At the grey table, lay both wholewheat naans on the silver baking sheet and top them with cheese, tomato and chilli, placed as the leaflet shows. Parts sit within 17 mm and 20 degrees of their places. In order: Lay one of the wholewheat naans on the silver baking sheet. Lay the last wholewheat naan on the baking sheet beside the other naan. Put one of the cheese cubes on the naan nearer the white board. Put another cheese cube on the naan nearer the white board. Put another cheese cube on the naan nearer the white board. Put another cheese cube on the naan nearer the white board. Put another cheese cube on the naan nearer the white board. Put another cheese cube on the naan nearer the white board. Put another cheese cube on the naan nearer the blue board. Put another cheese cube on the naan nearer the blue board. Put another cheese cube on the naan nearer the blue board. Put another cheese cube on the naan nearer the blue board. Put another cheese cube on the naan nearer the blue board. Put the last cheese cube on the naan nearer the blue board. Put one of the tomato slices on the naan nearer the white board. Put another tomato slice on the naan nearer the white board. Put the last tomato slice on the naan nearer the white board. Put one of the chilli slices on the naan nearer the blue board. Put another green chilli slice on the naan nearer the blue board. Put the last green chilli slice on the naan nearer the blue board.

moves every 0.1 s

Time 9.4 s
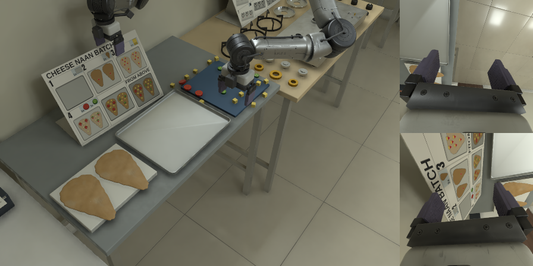C547 R420695540500600500579500438094e437677615 L533704485500600500578500438094e611663508

hold
R500497500 L500497500
R500490500e500491500 L500490500e500491500
R500481500e500482500 L500481500e500482500
R500475499e500476500 L500475499e500476500
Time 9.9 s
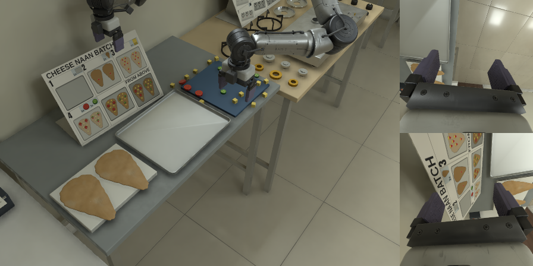C547 R420690540500600500579500438094e437674615 L533699485500600500579500438094e611659508

R500474500e499476499 L500475500e500476499
R500476500e499477499 L500476500e500477499
R499481500e500479501 L500481500e500479501
R500490500e501485501 L500490500e500486502
hold
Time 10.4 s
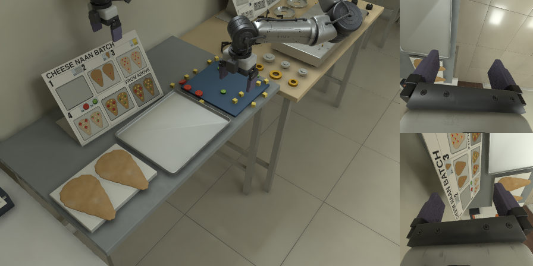C547 R420681540500600500579500438094e437663615 L533690484500600500578500438094e611648508

hold
hold
hold
hold
B502500502
B507500508
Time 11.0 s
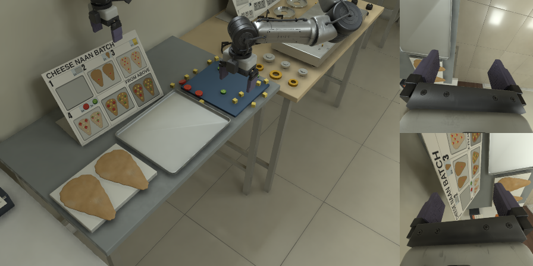C547 R420681540500600500579500438094e437663614 L533690484500600500579500438094e611649508

B513500515
B520500522
B526499528
B532498535
B538497541
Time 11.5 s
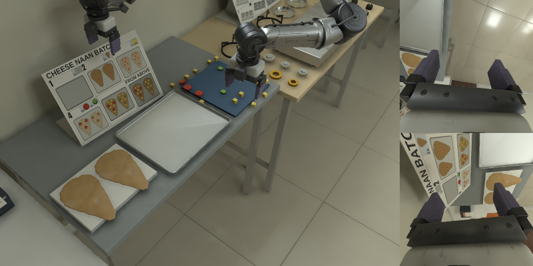C547 R421681519500600500584500446094e431663597 L538690475500600500584500446094e614649506

B544496547
B550494552
B555492557
B560488561
B563484564
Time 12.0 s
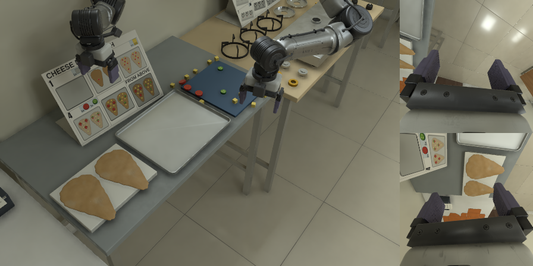C547 R425681476500600500593500464094e420663557 L549690456500600500593500464094e617648502

R499500500 B566481567
B568477570
B570473572
B570468573
B568464574
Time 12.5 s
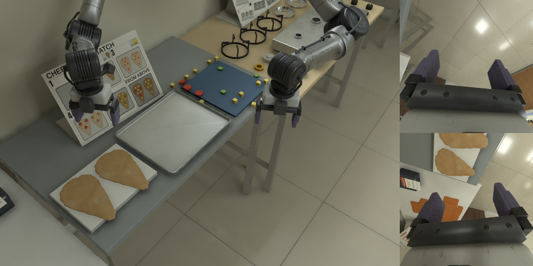C547 R432681432500600500599500486094e410663505 L558690440500600500599500486094e613649500

B566461574
B563459573
B559456571
B555455570
B550454567
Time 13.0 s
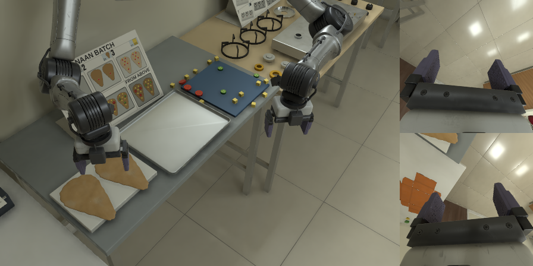C547 R446681387500600500599500514094e404663455 L564690430500600500599500514094e602649502

B544455564
B539456560
B534459555
B529462550
B524466544
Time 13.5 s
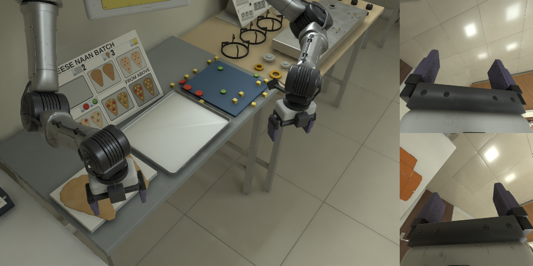C547 R459681363500600500594500534094e404663420 L566690429500600500594500534094e588649507

B519470539
B515474533
B512479526
B508485519
B505490512
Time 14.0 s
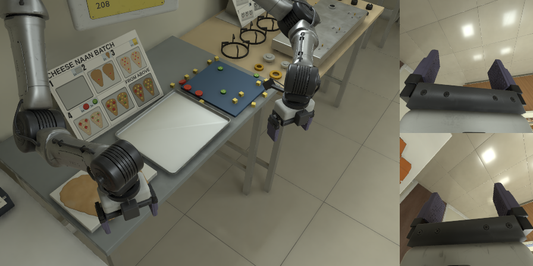C547 R465681354500600500590500543094e406663404 L565690430500600500590500543094e579649511

B502495506
hold
hold
hold
hold
hold
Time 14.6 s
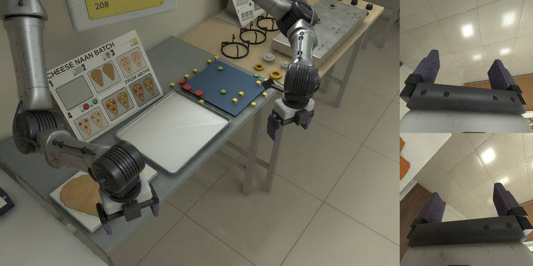C547 R465681354500600500590500543094e406663402 L565690431500600500590500543094e578649511

R496505509500502500460 L490506500500503502460
R492511519500505500460e485512511 L479513499501506505460
R485519533500509499460e474519519 L463523499501511509460
R480523541500512499500e462519521 L453528497501514511460
R478527548500514499460e452514519 L445532497501516512460
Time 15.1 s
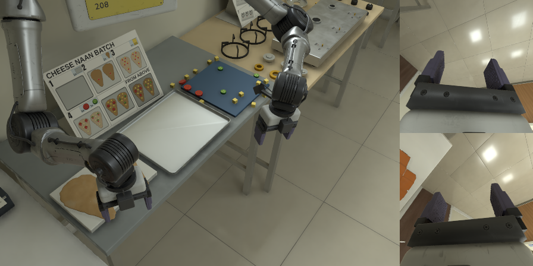C547 R460687366501600499595499533080e396669409 L552698430489599502595509531073e574654509

R476529550500515499460e445506513 L443534497502517513463
R477530551500515498465e445500511 L443534497501517513500
R476530553501514498500e452504519 L443534498501517513500
R476530553501514499500e462510531 L442534498501517514500
R477530553501515499500 L443534498502517514500
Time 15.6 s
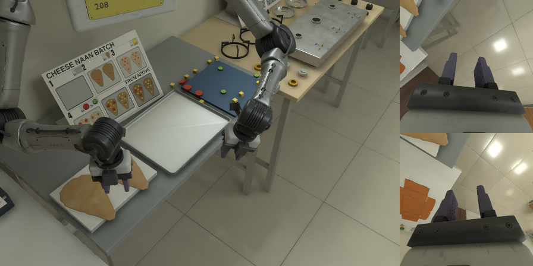C547 R449701389503600499599497510039e371673419 L525714429471595510596529505036e561666502

R477529552500515498500 L444533498502517513500
R476529551500515498500 L444533498501517513500
R476530551500515499500 L443533498501517513500
R477529551501514499500 L444533499501517513500
R477529552500514499500 L444533498501517513500
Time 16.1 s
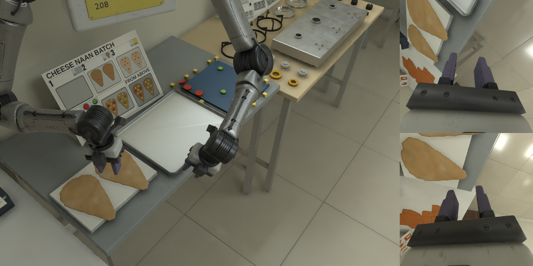C547 R438716416505600498598495483036e356678443 L496731428454585524583551478036e543675490

R477529552500515499500 L445533499501516513500
R477529552500515499500 L447531498501516513500
R477529551500514499500 L451529499501515512500
R476529551500514499500 L462522498501512509500
R477529551500515498500 L474515499501508506500
